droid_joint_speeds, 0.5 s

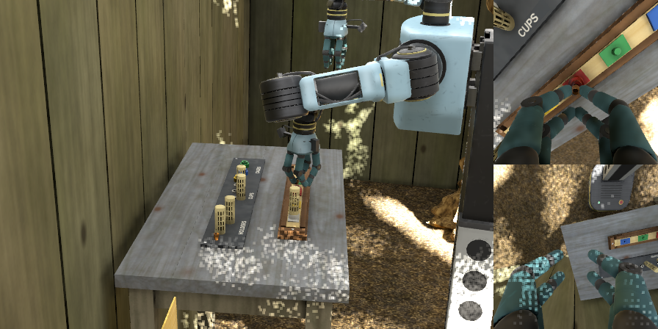R joints 17 107 -5 121 -70 92 118, 357 -381 301, 0 0 -100, 0 100 0, 34, tips 19 -25 131, 19 25 131, -19 25 131, -19 -25 131. L joints 79 23 -104 112 -106 77 -28, 350 23 68, 0 0 -100, -49 -87 0, 7, tips 19 11 131, 19 -12 131, -19 -7 131, -19 5 131. Torso joints 791. Base. Camera -30 1675 734, 29 -89 -35, -95 -31 1

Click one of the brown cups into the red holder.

[0.00, 0.00, 0.00, 0.00, 0.00, 0.00, 0.00, 0.70, 0.000, 0.000, 0.000, 0.000, 0.000, 0.000, 0.000, 0.000, 0.000, 0.000, 0.000, 0.000, -0.03, -0.02, -0.02, -0.03, -0.03, -0.02, 0.00, 1.00, 0.000, 0.000, 0.000, 0.000, 0.000, 0.000, 0.000, 0.000, 0.000, 0.000, 0.000, 0.000, 0.000, 0.000, 0.000, 0.000]
